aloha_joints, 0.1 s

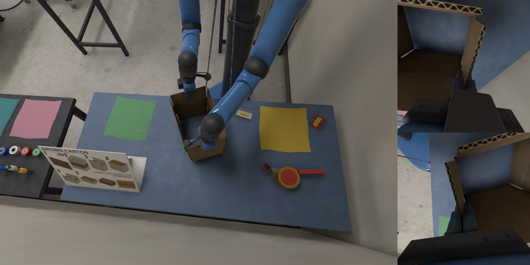R joints -24 1 118 -7 -111 73, 423 -89 241, 15 -5 -99, 77 63 9, 7. L joints -11 30 75 8 -96 141, 630 81 241, 13 -16 -98, 78 63 0, 7. Torso joints 842. Base. Camera 833 208 1067, -29 -19 -94, -41 91 -6
[-0.188, 0.526, 1.314, 0.133, -1.678, 2.464, 0.08, -0.421, 0.011, 2.053, -0.119, -1.943, 1.266, 0.08, 0.842, 0.000, 0.000, 0.000]

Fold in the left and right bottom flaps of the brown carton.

[-0.189, 0.529, 1.307, 0.130, -1.674, 2.462, 0.05, -0.422, 0.012, 2.051, -0.121, -1.943, 1.265, 0.06, 0.842, 0.000, 0.000, 0.000]
